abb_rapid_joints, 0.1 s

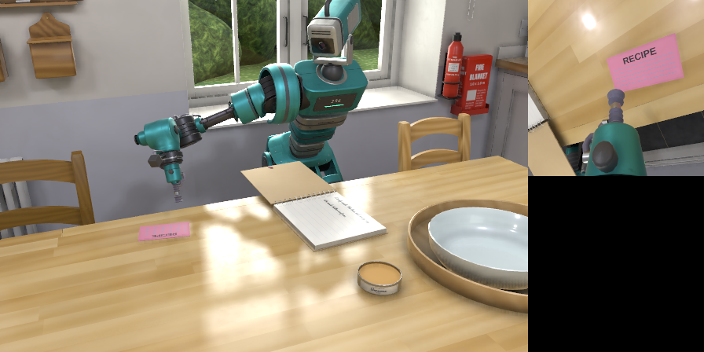R joints -4 62 59 88 -99 83 -10, 350 -553 67, 46 5 -88, -24 -96 -18, 40. Torso joints 300. Camera 1495 -712 606, -87 30 -38, 33 94 -2
MoveAbsJ [-3.8,61.6,59.3,88.3,-99.1,82.9,-9.5], vmax, fine, tool0;
g_MoveTo 40.0;
Set_torso [299.6];

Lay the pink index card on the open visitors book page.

MoveAbsJ [6.9,63.7,50.5,85.6,-110.2,88.6,0.2], vmax, fine, tool0;
